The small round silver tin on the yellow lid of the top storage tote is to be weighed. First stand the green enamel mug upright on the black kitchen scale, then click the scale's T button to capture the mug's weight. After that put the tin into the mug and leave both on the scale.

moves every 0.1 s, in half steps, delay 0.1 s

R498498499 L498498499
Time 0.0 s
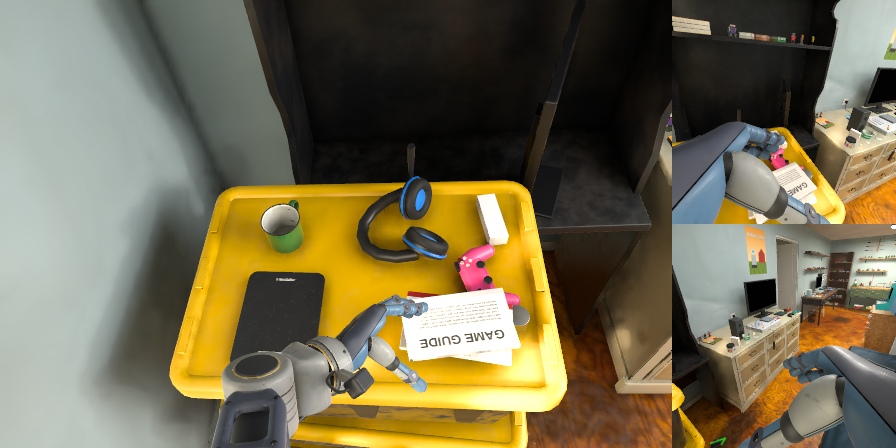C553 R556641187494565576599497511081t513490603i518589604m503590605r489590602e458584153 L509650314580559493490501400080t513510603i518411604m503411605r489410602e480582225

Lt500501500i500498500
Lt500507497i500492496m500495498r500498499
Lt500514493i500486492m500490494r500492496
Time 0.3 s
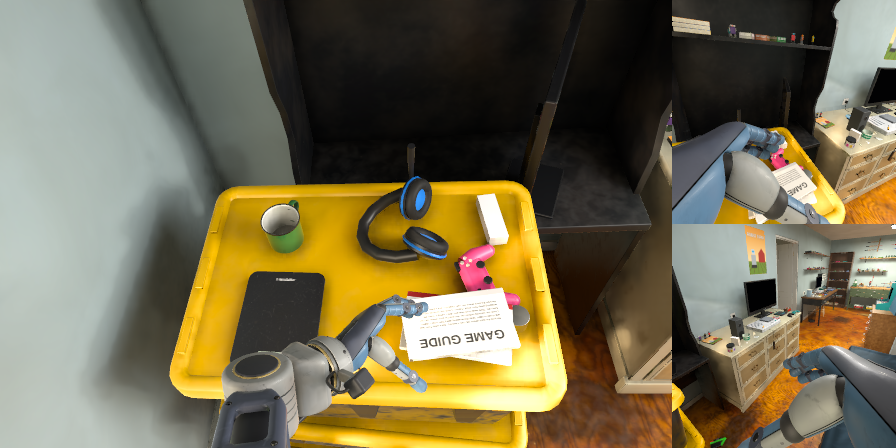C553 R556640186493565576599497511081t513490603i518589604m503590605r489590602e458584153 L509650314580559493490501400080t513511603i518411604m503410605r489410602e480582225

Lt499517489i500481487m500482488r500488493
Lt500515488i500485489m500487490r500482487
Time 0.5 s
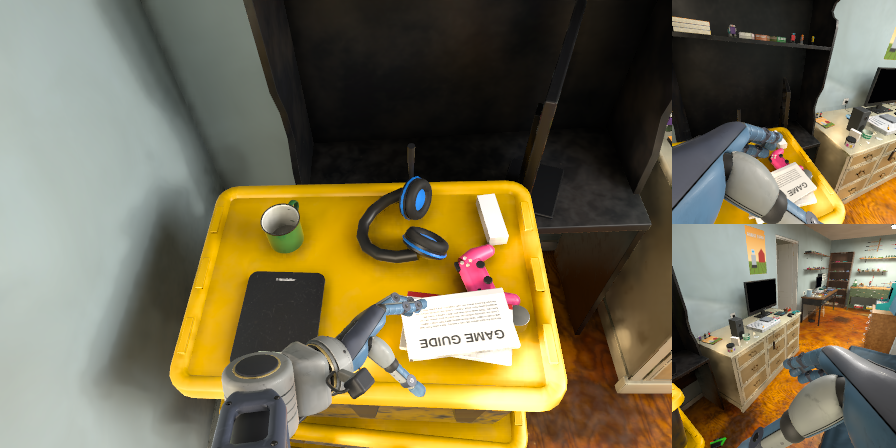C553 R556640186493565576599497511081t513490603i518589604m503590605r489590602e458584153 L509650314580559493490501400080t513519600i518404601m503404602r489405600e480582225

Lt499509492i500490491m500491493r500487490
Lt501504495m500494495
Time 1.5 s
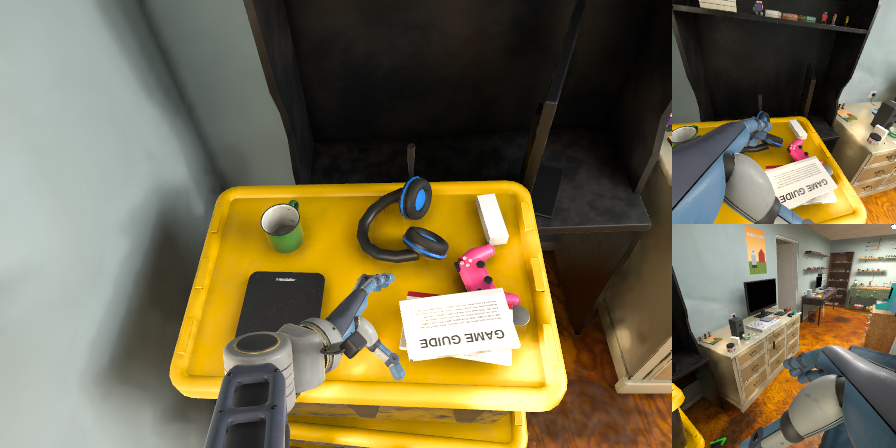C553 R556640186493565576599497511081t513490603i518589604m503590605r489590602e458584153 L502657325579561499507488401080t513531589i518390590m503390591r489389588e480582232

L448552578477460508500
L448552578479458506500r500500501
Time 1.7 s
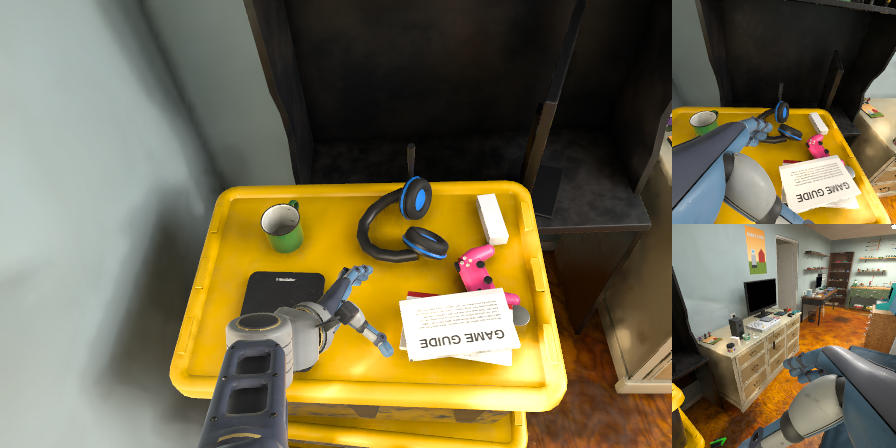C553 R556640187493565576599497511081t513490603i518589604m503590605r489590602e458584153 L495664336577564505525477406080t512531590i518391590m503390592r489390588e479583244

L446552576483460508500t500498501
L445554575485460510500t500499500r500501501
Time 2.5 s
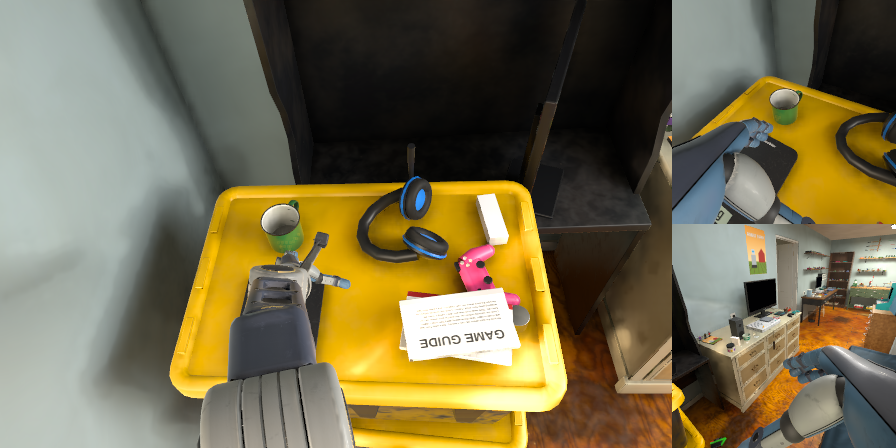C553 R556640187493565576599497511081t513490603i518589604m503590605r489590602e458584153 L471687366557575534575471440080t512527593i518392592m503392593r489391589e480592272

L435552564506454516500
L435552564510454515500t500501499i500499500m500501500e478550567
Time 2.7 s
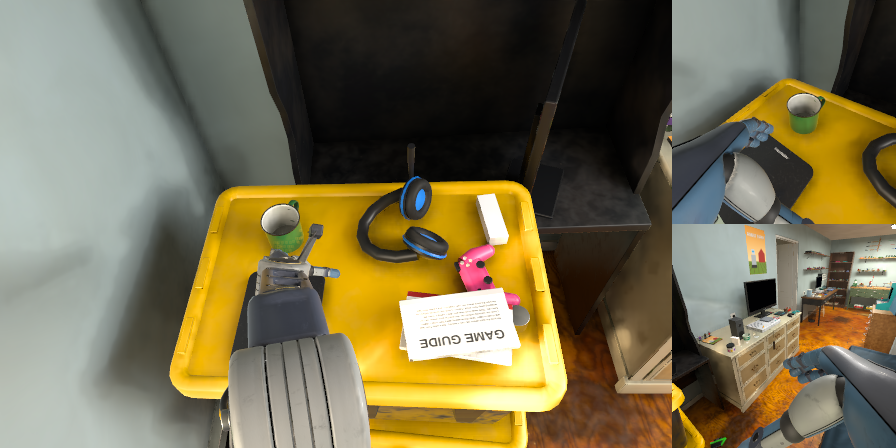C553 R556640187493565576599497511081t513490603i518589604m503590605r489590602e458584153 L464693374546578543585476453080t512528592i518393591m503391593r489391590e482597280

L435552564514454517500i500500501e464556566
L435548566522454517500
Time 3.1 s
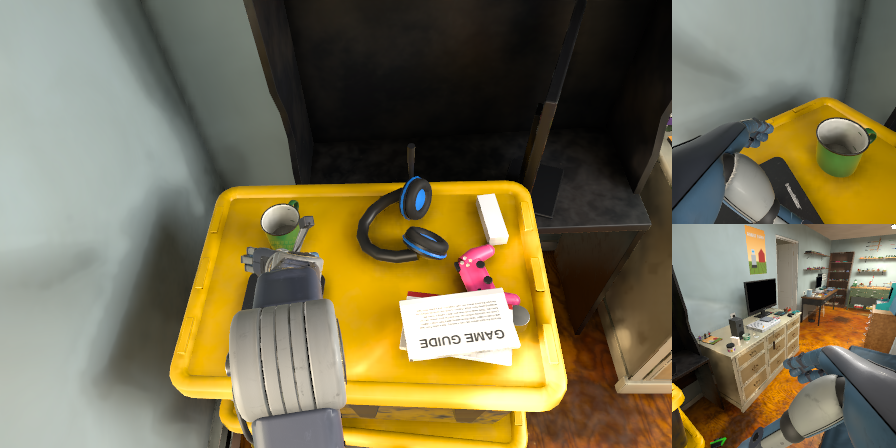C553 R556640187493565576599497511081t513490603i518589604m503590605r489590602e458585153 L449704388518575564598491483080t512529592i518393592m503393593r489392590e477609294

L472524546530478511500
L485514531523486507500
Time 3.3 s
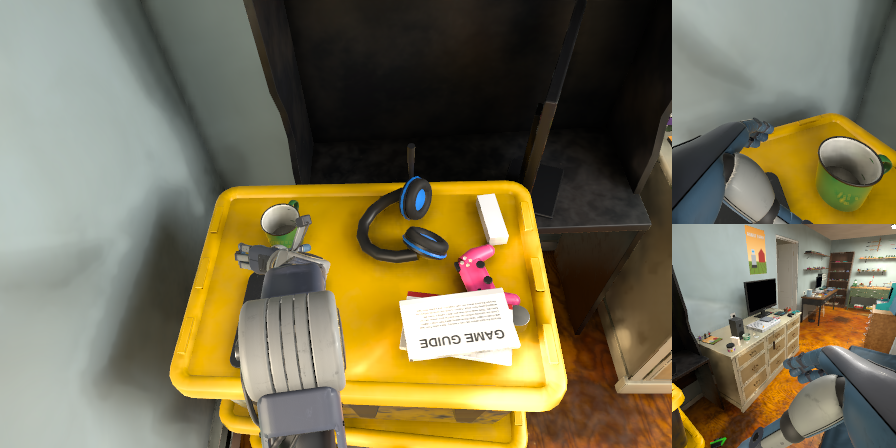C553 R556640187493565576599497511081t513490603i518589604m503590605r489590602e458585153 L444707396506566575600498494080t512529592i518393592m503393593r489392590e476619303

L491506516513492504500
L496500507
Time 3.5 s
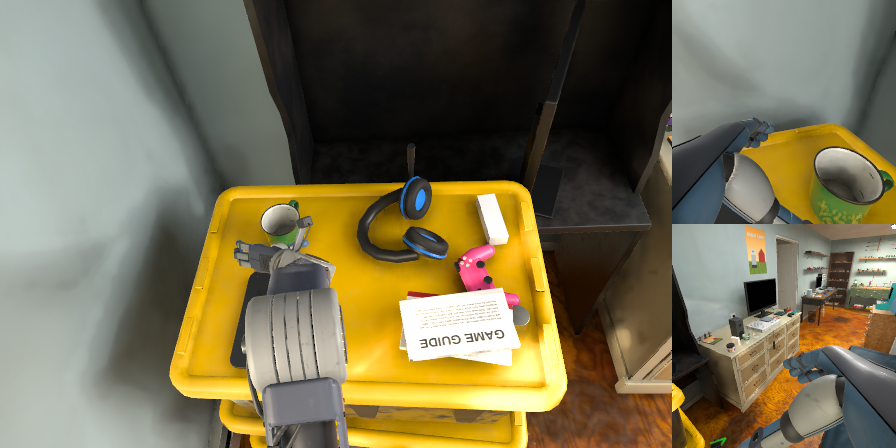C553 R556640187493565576599497511081t513490603i518589604m503590605r489590602e458585153 L443708398502562579600500497080t512529592i518393592m503393593r489392590e476622305

hold
hold
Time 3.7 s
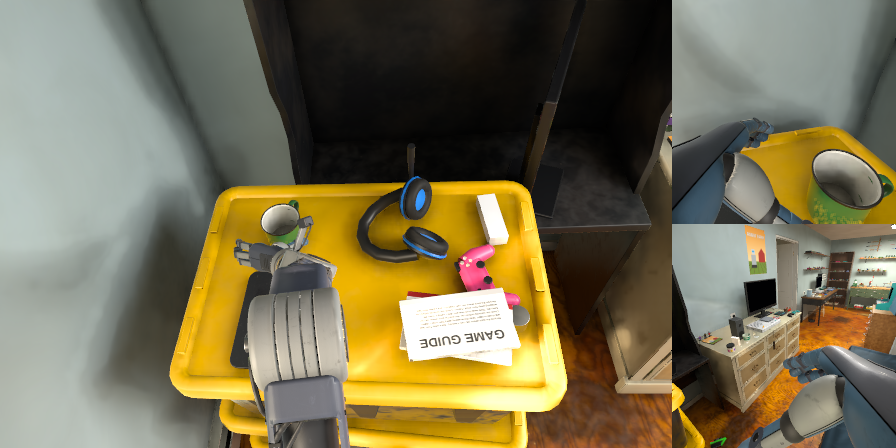C553 R556640187493565576599497511081t513490603i518589604m503590605r489590602e458585153 L443708399502562579600500497080t512529592i518393592m503393593r489392590e476622305

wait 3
L497498497
hold
hold
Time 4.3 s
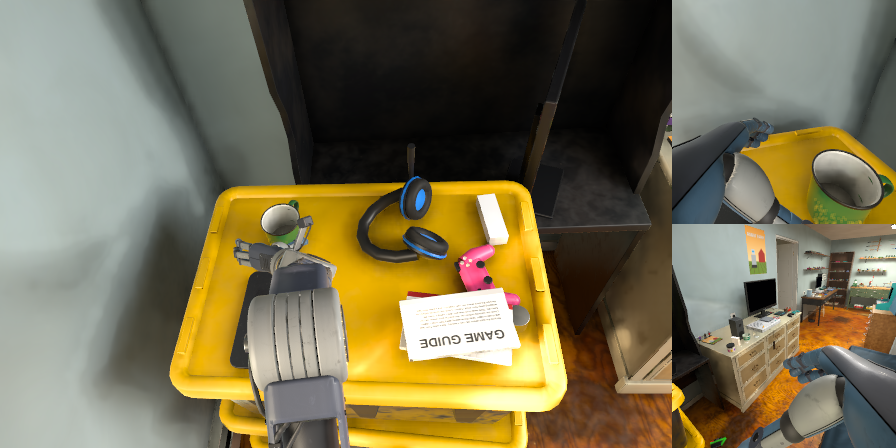C553 R556640187493565576599497511081t513490603i518589604m503590605r489590602e458585153 L443708398502562579600500497080t512529592i518393592m503393593r489392590e476622305

L498500501t500499501i500502502m500500501r500501501
L500510515t500498501i500502501m500500501r500502502
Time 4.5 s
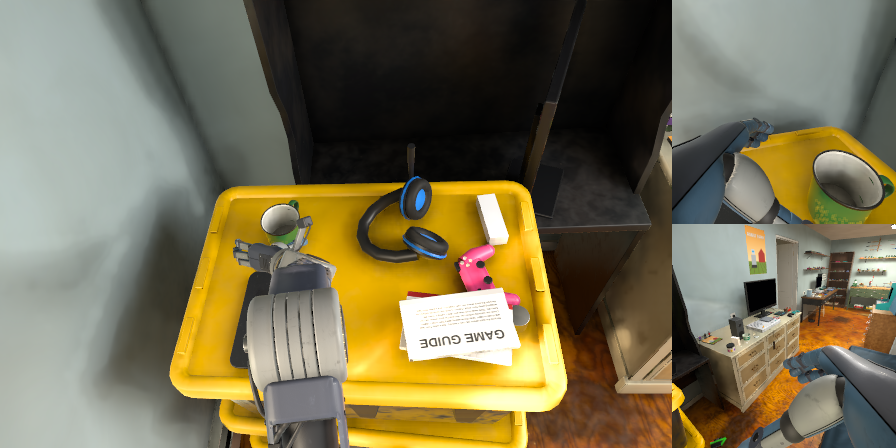C553 R556640187493565576599497511081t513490603i518589604m503590605r489590602e458585153 L443708398502562579600500497080t512529592i518393593m503393593r489392590e476622305

L501522532t500494504i500505503m500502501r500505503
L504530543t500496503i500502501m500503502r500504503
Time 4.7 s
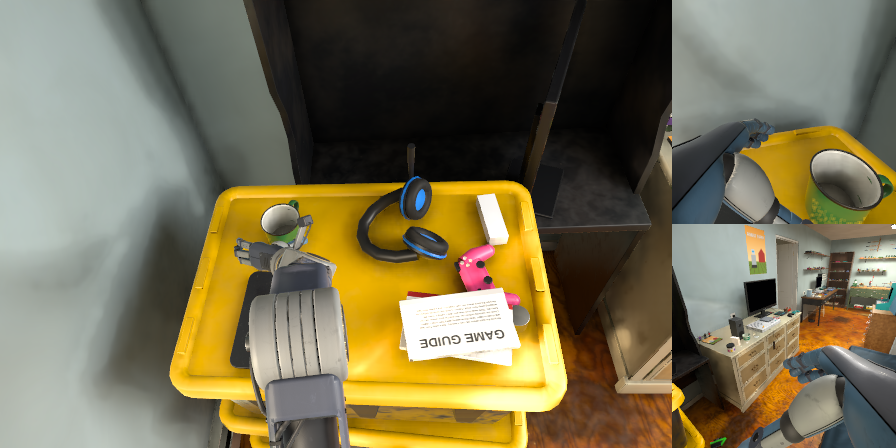C553 R556640187493565576599497511081t513490603i518589604m503590605r489590602e458585153 L443710402502562579600500497080t512527593i518395594m503393594r490394592e477626307

L503532547t500497502i500503502m500502501r500505503
L503534547t500502500i500503503m500504504
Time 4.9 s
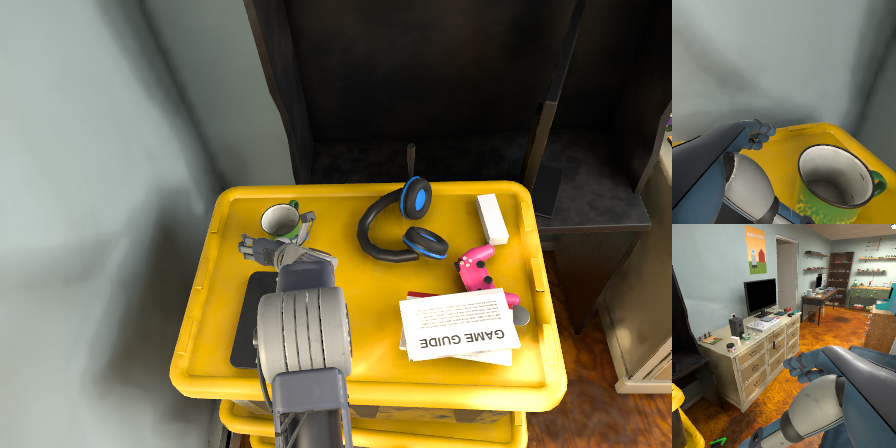C553 R556640187493565576599497511081t513490603i518589604m503590605r489590602e458585153 L444713406502562579600500497080t512524595i518397595m503394595r490396593e477628309

L501534546t500499501i500504503m500504504r500503502
L501526538t500498501m500505503r500502502
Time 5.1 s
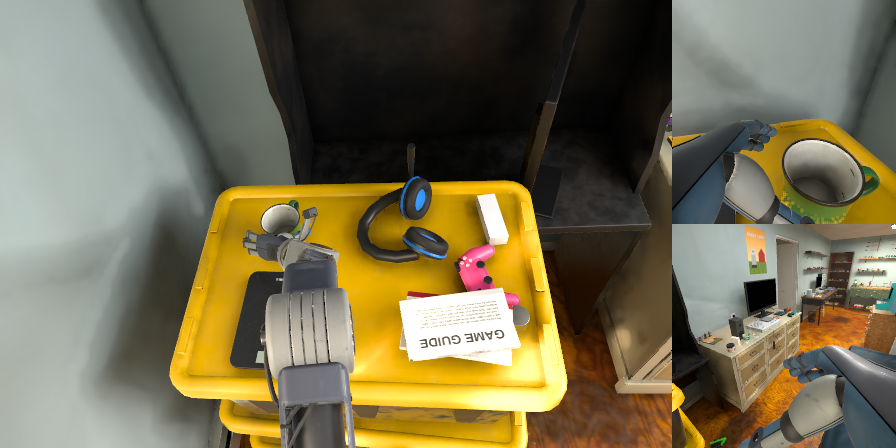C553 R556640187493565576599497511081t513490603i518589604m503590605r489590602e458585153 L444717411502562579600500497080t512525595i517398596m503396596r490398595e477634312

L501518525t500497502m500503502
L500508513t500497502m500501500
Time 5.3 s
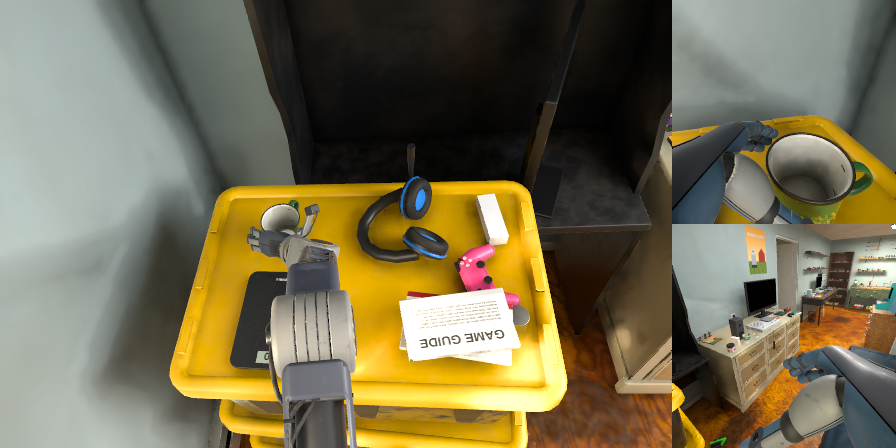C553 R556640187493565576599497511081t513490603i518589604m503590605r489590602e458585153 L444720415502562579600500497080t512523596i517400598m503399599r490399596e477640314

Lt500497502i500503502m500502501
L498498499t500501500i500500501m500501501
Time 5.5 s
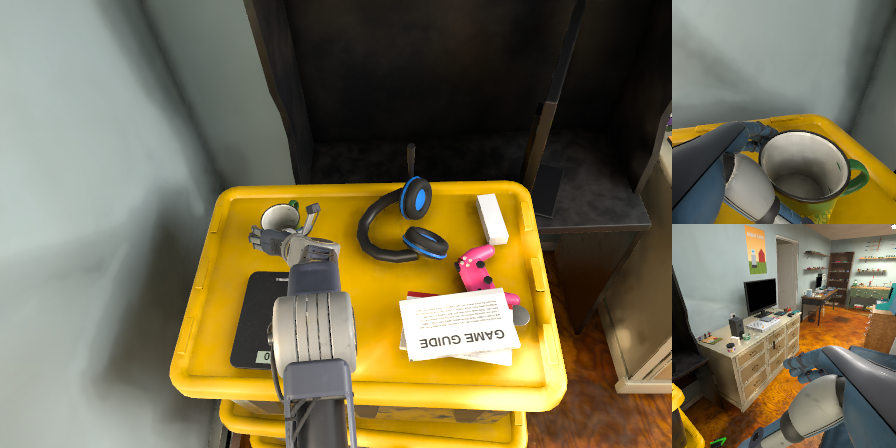C553 R556640187493565576599497511081t513490603i518589604m503590605r489590602e458585153 L444721416502562579600500497080t512521597i517401598m503400599r490400596e477642315

Lt500499500i500501501m500502501r500506503
Lt500492503i500505502m500504501r500507504
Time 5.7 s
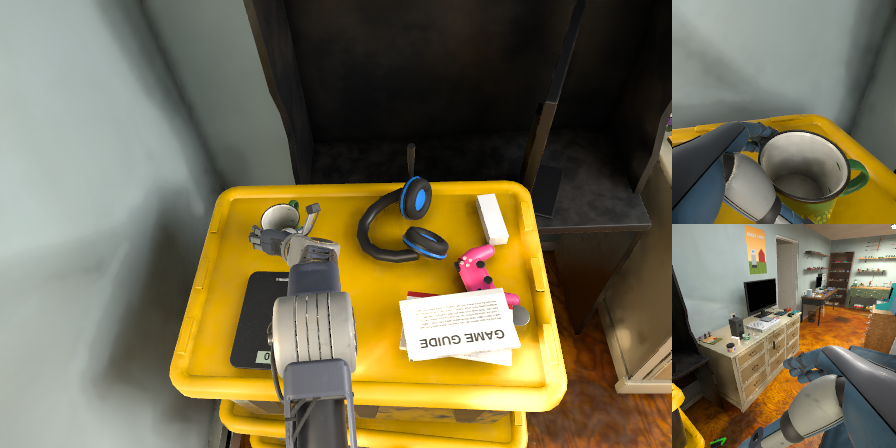C553 R556640187493565576599497511081t513490603i518589604m503590605r489590602e458585153 L444721416502562579600500497080t512521598i517401599m503401600r490400596e477642315

Lt500494504i500512506m500510506r500510505
Lt500490505i500512506m500511505r500511503
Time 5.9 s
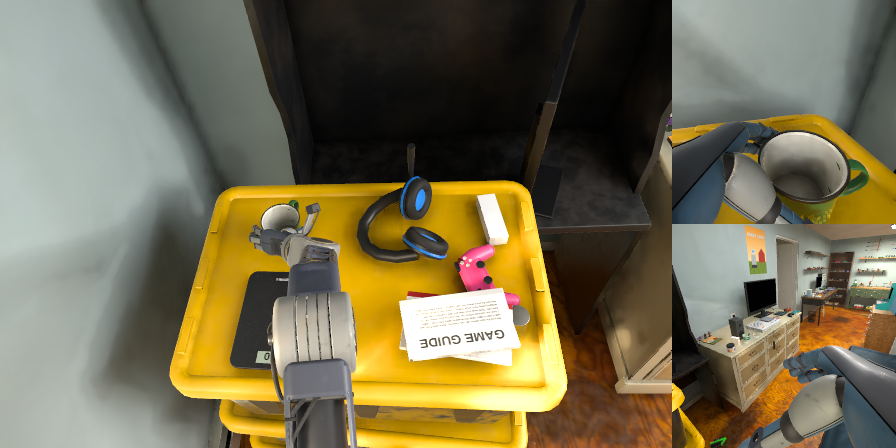C553 R556640187493565576599497511081t513490603i518589604m503590605r489590602e458585153 L444721416502562579600500497080t512517599i517404600m503403600r490405599e477642315

Lt500493504i500510504m500510504r500511502
Lt500489503i500510502m500511501r500512501
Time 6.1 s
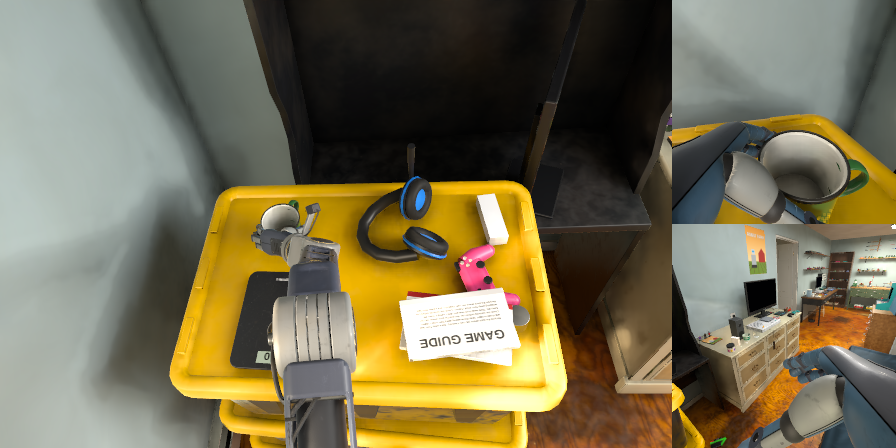C553 R556640187493565576599497511081t513490603i518589604m503590605r489590602e458585153 L444721416502562579600500497080t512513602i517412604m503410605r490412602e477642315

Lt500489502i500496499m500513501r500506500
Lt500491501r500505500
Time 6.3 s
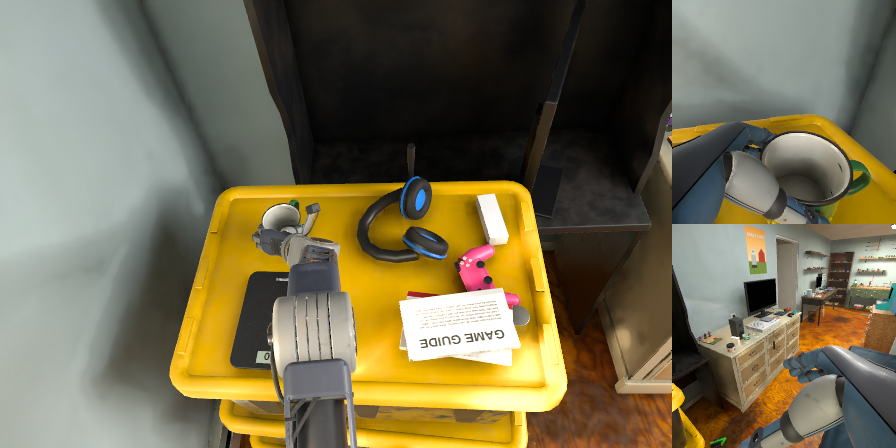C553 R556640187493565576599497511081t513490603i518589604m503590605r489590602e458585153 L444721416502562579600500497076t512506604i517416605m503418605r490420602e477642315

Lt500499500i500501500m500501500r500503500
Lt501488502i500512502m500503500
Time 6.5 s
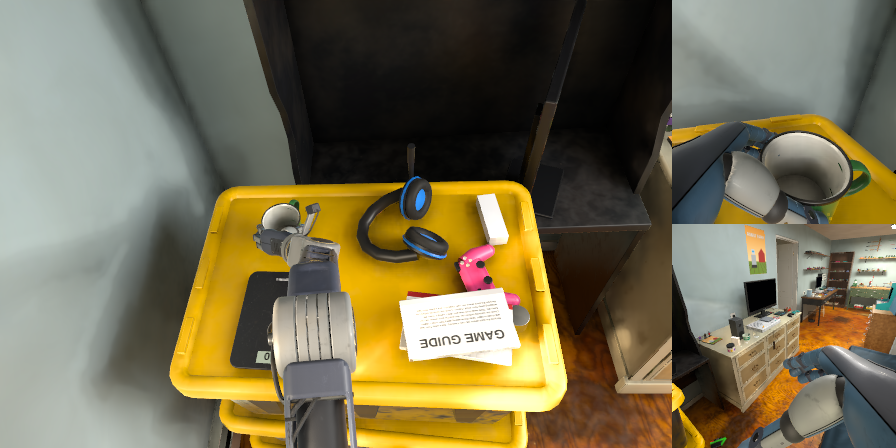C553 R556640187493565576599497511081t513490603i518589604m503590605r489590602e458585153 L444721416502562579600500497079t512506604i517410604m503419605r490421602e477642315

Lt501478503i500517503m500505500
Lt501470502i500513501m500506500
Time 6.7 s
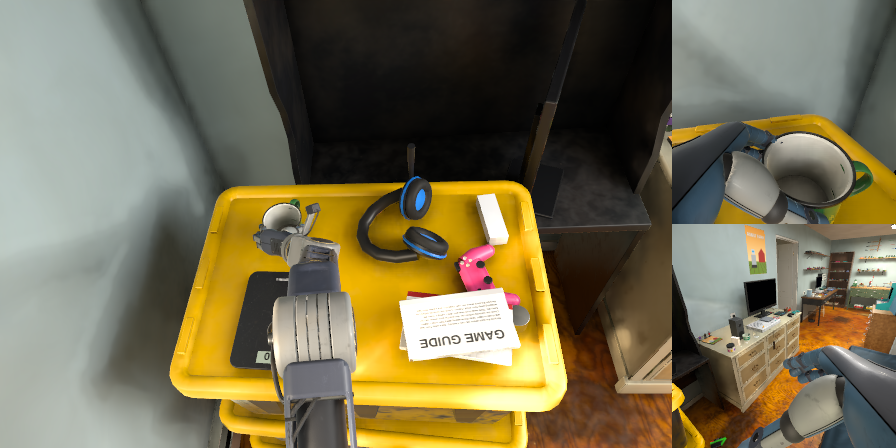C553 R556640187493565576599497511081t513490603i518589604m503590605r489590602e458585153 L444720416502562579600500497076t512507604i517417606m503420605r490423602e477642315

Li500509501m500504500
Lm500504500
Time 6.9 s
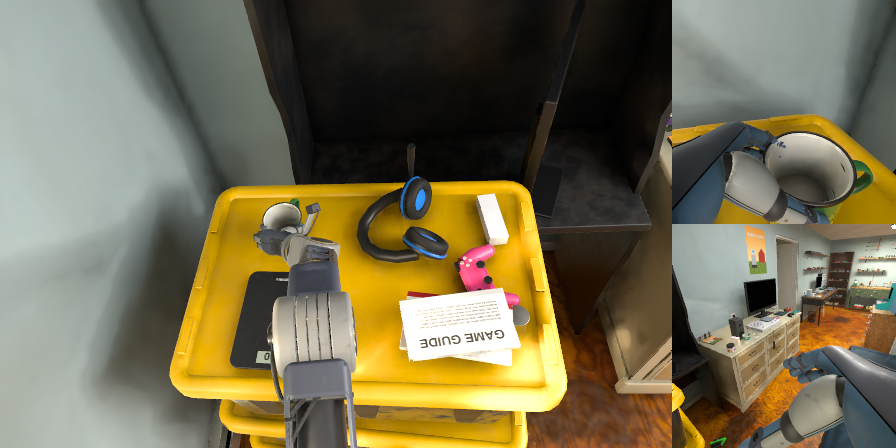C553 R556640187493565576599497511081t513490603i518589604m503590605r489590602e458585153 L444720416502562579600500497072t513504605i517418606m503420605r490423602e477642315

Lt500475501i500510501m500507500
Li500512501m500509500
hold
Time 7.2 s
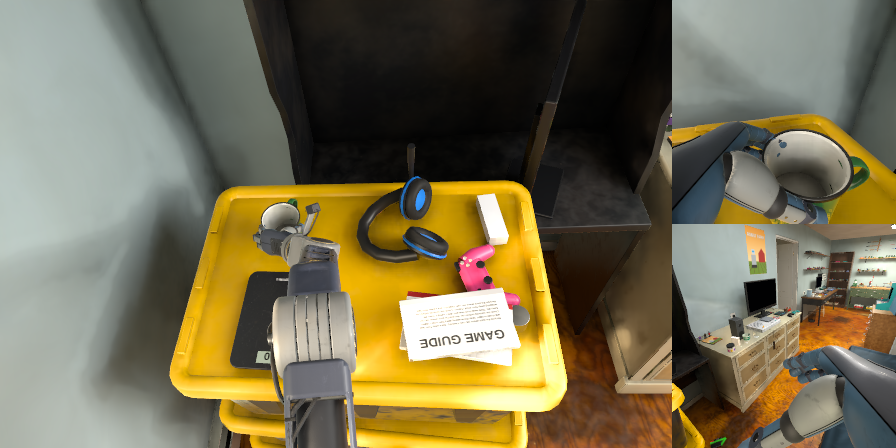C553 R556640187493565576599497511081t513490603i518589604m503590605r489590602e458585153 L444721416502562579600500497072t513502605i517417605m503418605r490423602e477642315

L499494498
L498474493
L497452480
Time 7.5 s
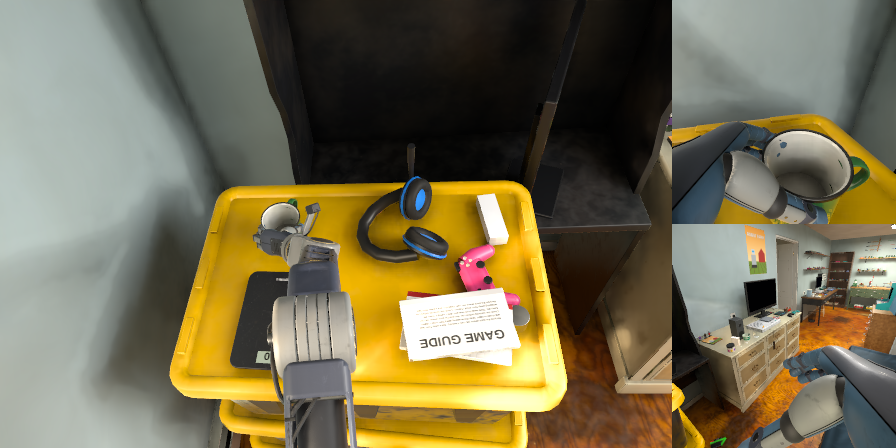C553 R556640187493565576599497511081t513490603i518589604m503590605r489590602e458585153 L444720416502562579600500497072t513502605i517417605m503418605r490423602e477642315

L500448452500494500500e500434471
L500456423500488500500
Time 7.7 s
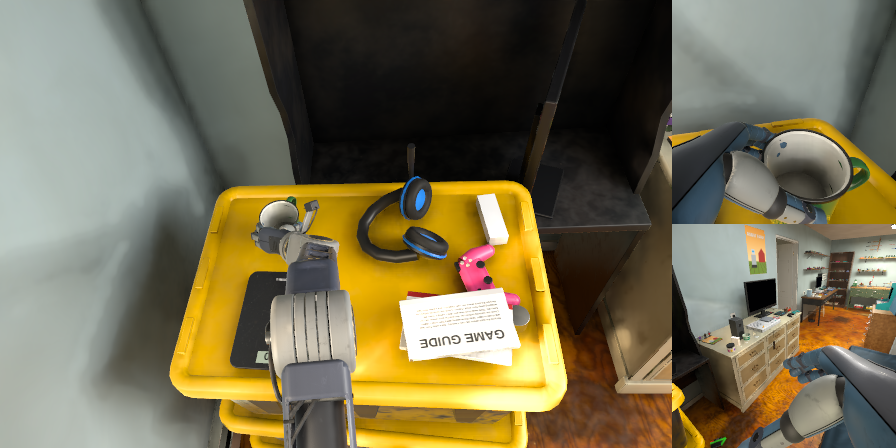C553 R556640187493565576599497511081t513490603i518589604m503590605r489590602e458585153 L444716414502562579600500497072t512502605i517417605m503418605r490423602e477637313

L499474404500486500500
L499490396500484500500
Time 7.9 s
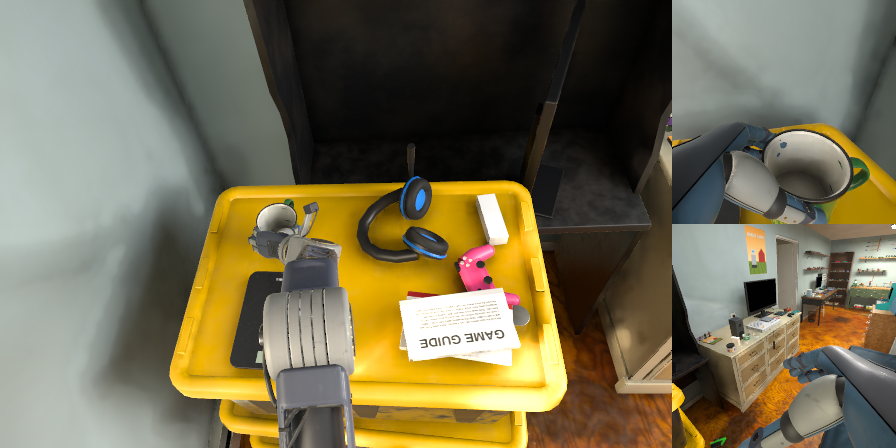C553 R556640187493565576599497511081t513490603i518589604m503590605r489590602e458585153 L444710403498562579600500503072t512502605i517417605m503418605r490423602e479626307

L500498394500482500500
L500500394500482500500
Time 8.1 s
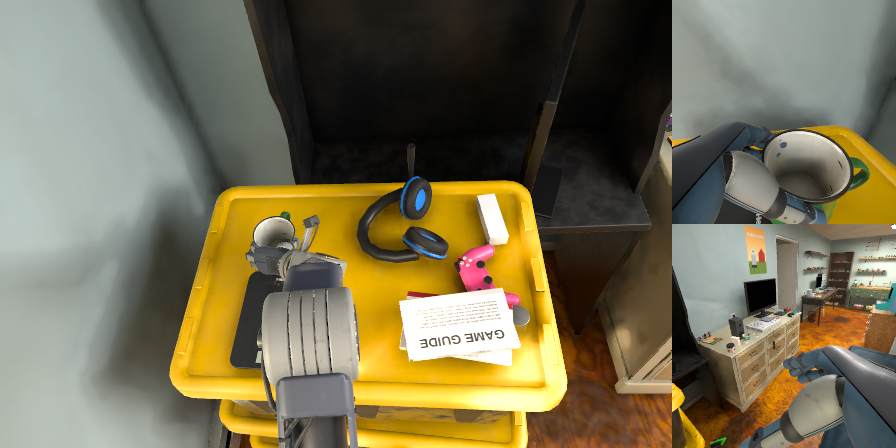C553 R556640187493565576599497511081t513490603i518589604m503590605r489590602e458585153 L445710395494562579600500507072t512502605i517417605m503418605r490423602e480623305

L500504400500484500500e507466475
L500508408500484500500
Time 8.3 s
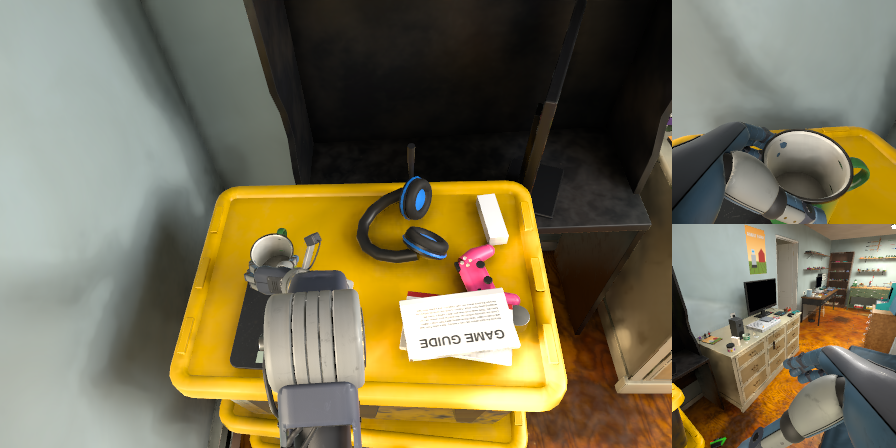C553 R556640187493565576599497511081t513490603i518589604m503590605r489590602e458585153 L445710384489561578599500513072t512502605i517417605m503418605r490423602e482618302

L498510429500486500500
L499510454500492500500
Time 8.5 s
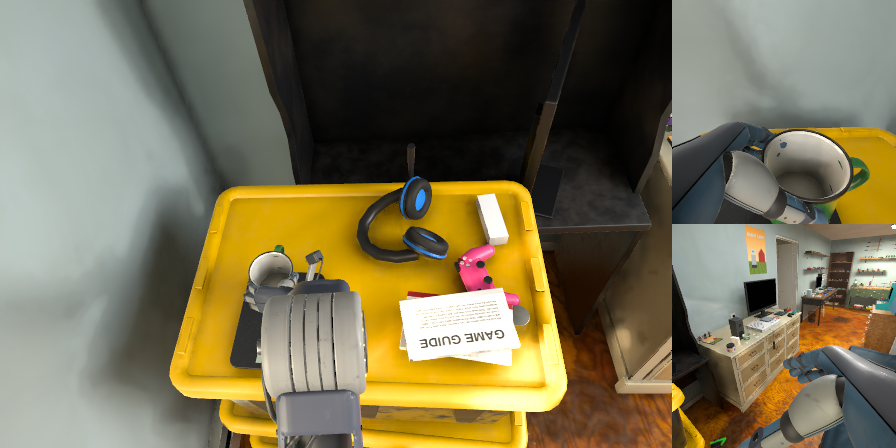C553 R556640187493565576599497511081t513490603i518589604m503590605r489590602e458584153 L445711374485561578598500519072t512502605i517417605m503418605r490423602e482615300

L499508477500496500500
hold
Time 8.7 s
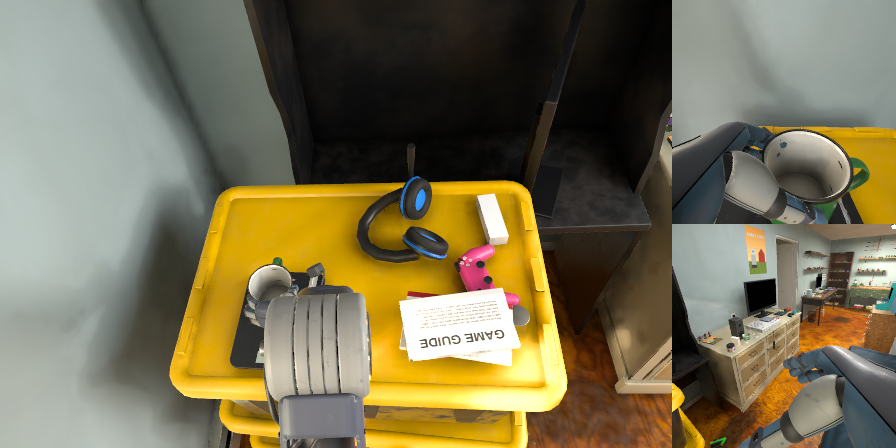C553 R556640187493565576599497511081t513490603i518589604m503590605r489590602e458584153 L445712368482561577597500522072t512502605i517417605m503418605r490423602e483614299

hold
hold
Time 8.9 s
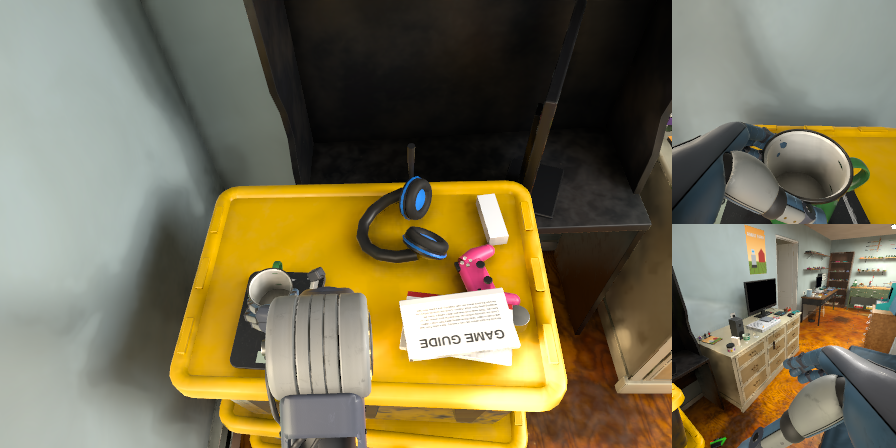C553 R556640187493565576599497511081t513490603i518589604m503590605r489590602e458584153 L445712367482561577597500523072t512502605i517417605m503418605r490423602e483614299

L498506499
L498514499
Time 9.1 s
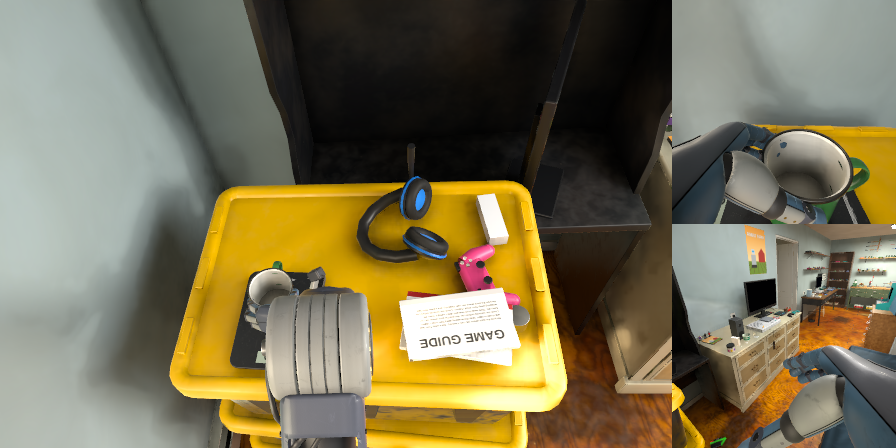C553 R556640187493565576599497511081t513490603i518589604m503590605r489590602e458584153 L445713368482561577597500523072t512502605i517417605m503418605r490423602e483614299

L498516499
L498514499
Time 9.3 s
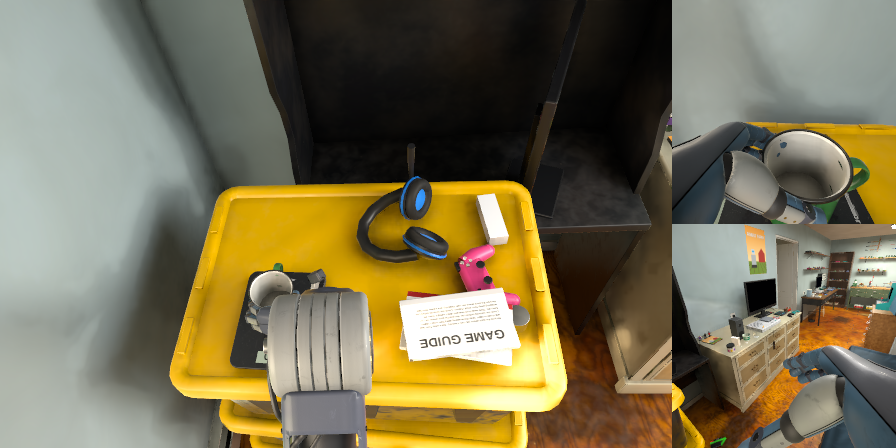C553 R556640187493565576599497511081t513490603i518589604m503590605r489590602e458584153 L445715368482561577597500523072t512502605i517417605m503418605r490423602e483616300

L498508499
hold
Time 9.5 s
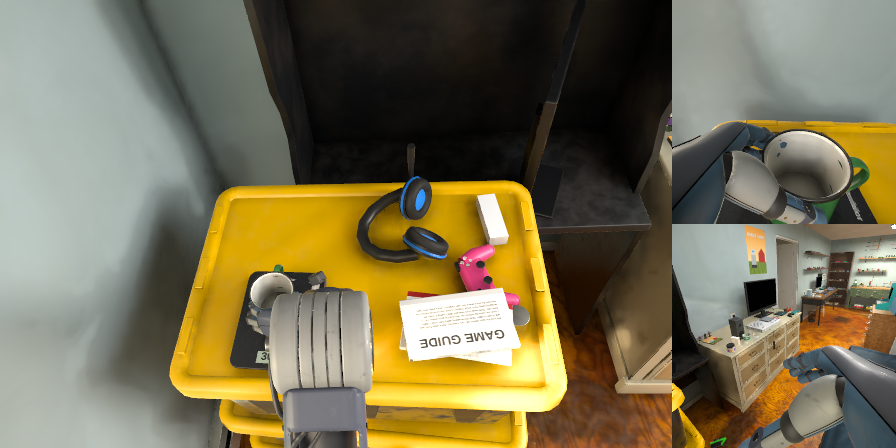C553 R556640187493565576599497511081t513490603i518589604m503590605r489590602e458584153 L445716368482561577597500523072t513502605i518417605m503418605r490423602e483617301

Lt499477501i499511502m501509501
hold
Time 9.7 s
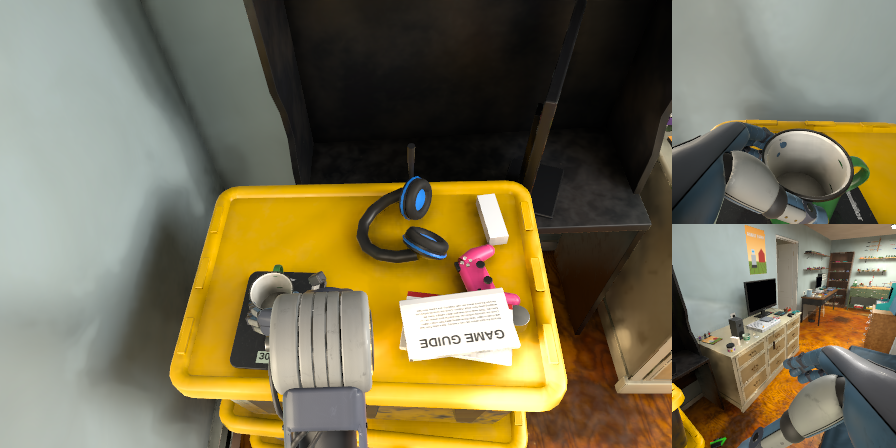C553 R556640187493565576599497511081t513490603i518589604m503590605r489590602e458584153 L445716368482561577597500523072t513502605i518417605m503418605r490423602e483617301

L498502499t499483501i500508502m501507501
Lt499495501i500503501m500503500
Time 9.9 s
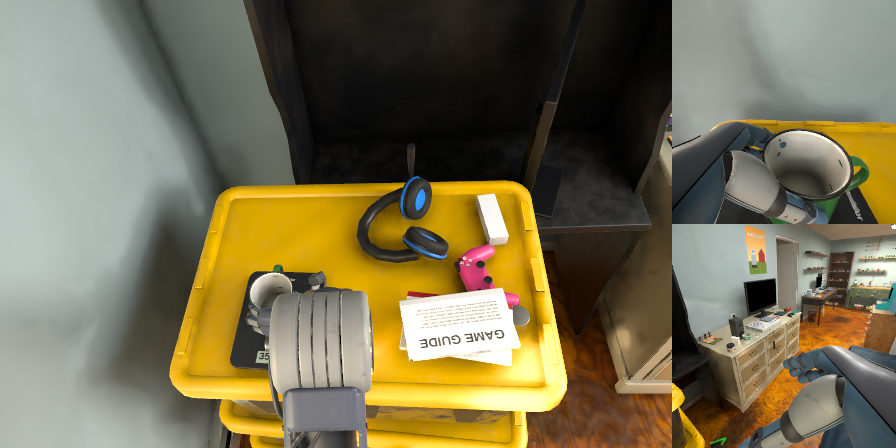C553 R556640187493565576599497511081t513490603i518589604m503590605r489590602e458584153 L445716368482561577597500523072t513501605i517416605m503418605r490423602e483617301

Lt500502500i500499500m500499500r500499500
L498500499t499503500i500498500m499497500r500496500
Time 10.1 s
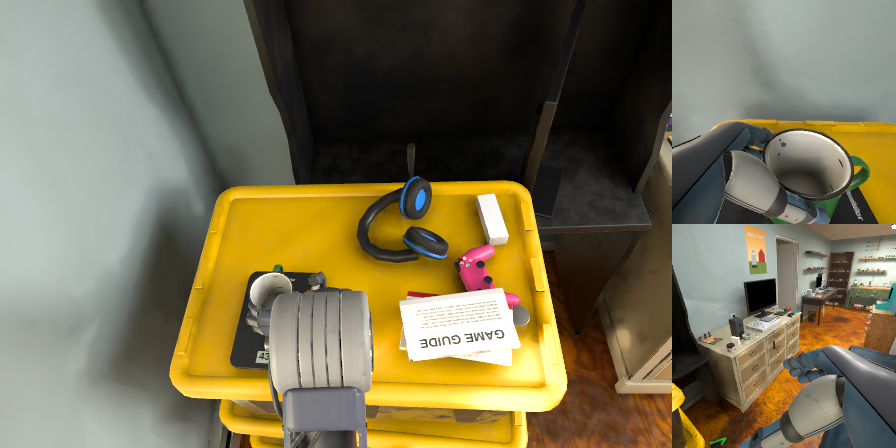C553 R556640187493565576599497511081t513490603i518589604m503590605r489590602e458584153 L445716367482561577597500523073t514503605i518415605m503418605r490423602e483617301

Lt499504499i500496499m499495500r500494500
Lt499515493i500487493m500484494r500484497
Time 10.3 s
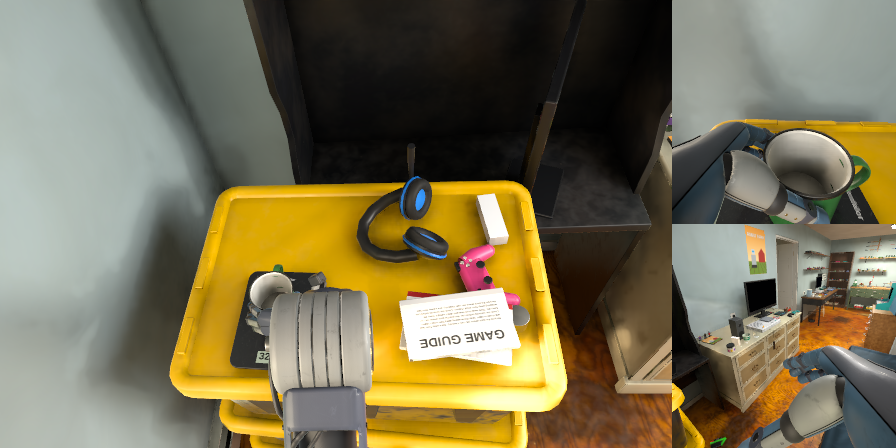C553 R556641187493565576599497511081t513490603i518589604m503590605r489590602e458584153 L445716367482561577597500523078t513505605i518413605m503415606r490420602e483617302

Li500486493m500487495r500484496
Lt500511495i500487493r500486496
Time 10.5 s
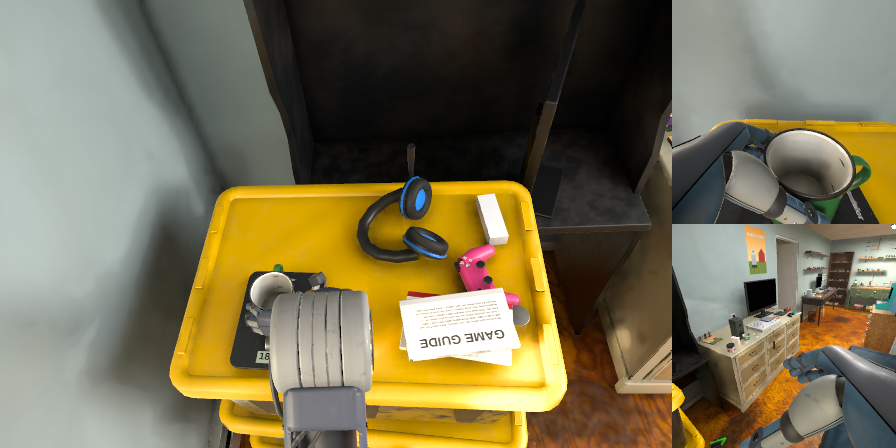C553 R556640187493565576599497511081t513490603i518589604m503590605r489590602e458584153 L445716367482561577597500523080t513511603i518408603m503408603r490412601e483617302

Lt500504498i500494496
Li500498498
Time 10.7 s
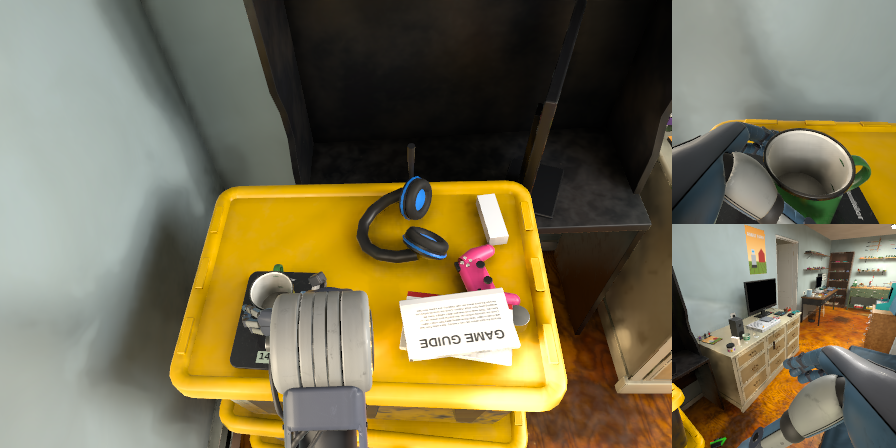C553 R556640187493565576599497511081t513490603i518589604m503590605r489590602e458584153 L445716367482561577597500523080t513518599i517402600m503403601r490404598e483617302

L499496496t500502499i500496497m501495497r500495496
L502480480t499505497i500495496
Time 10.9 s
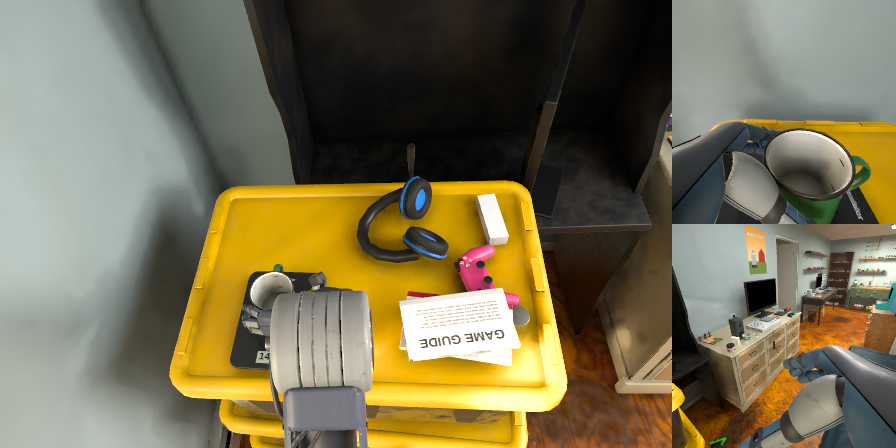C553 R556640187493565576599497511081t513490603i518589604m503590605r489590602e458584153 L445716367482561577597500523080t513518599i517403601m503402601r490402598e483617302

L508462459t499503498i500496496m500497498r500497498
L517460436498500499500t498504497i500494495m500498498r500497498
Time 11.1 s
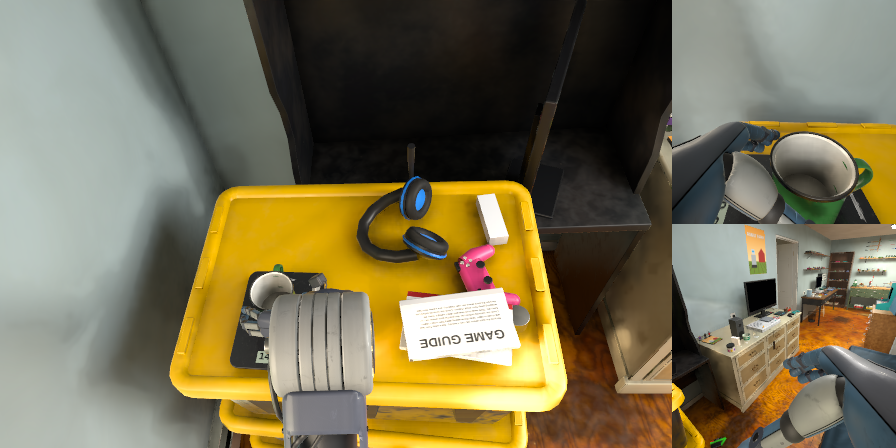C553 R556640187493565576599497511081t513490603i518589604m503590605r489590602e458584153 L446714365482561577597500523080t513521598i517401600m504398598r490399595e484615300

L525470422496500499500t500499501i500501500m500503502r500502502e505454456
L532504420492500498500t501498501
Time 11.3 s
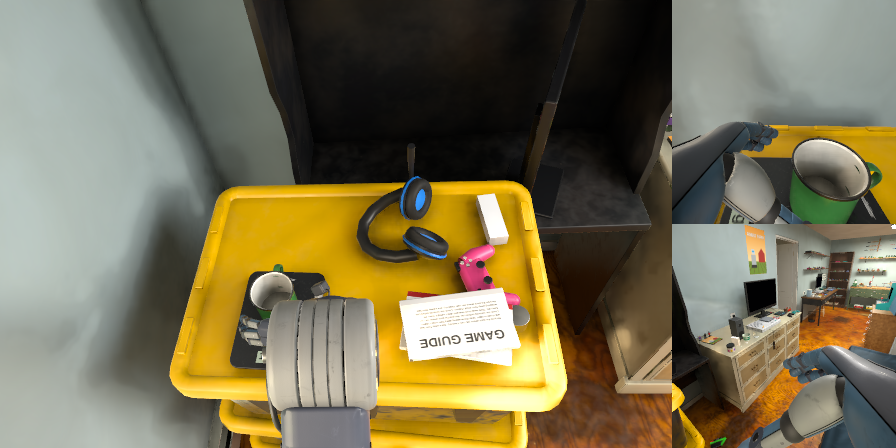C553 R556640187493565576599497511081t513490603i518589604m503590605r489590602e458584153 L448710357482562576597500523080t512523596i517398597m503398598r490397595e485610295

L534534427490500497500t501496502i500505503m500504503r500504503
L528538446492500498500t501495502i500506502m500502500
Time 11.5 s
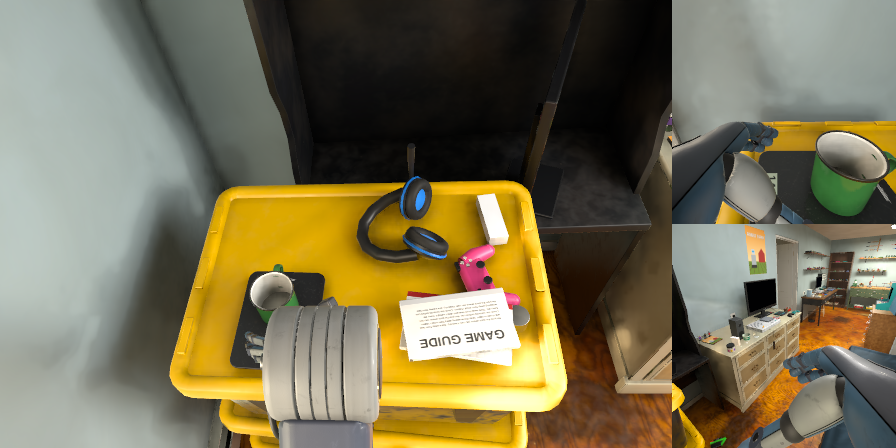C553 R556640187493565576599497511081t513490603i518589604m503590605r489590602e458584153 L453713347483565574597500523080t513520598i517401599m503401600r490400597e487607293

L518526466494498498500t500499501i500502501m500501501r500502501
L509514484t500498501i500503501m500501500
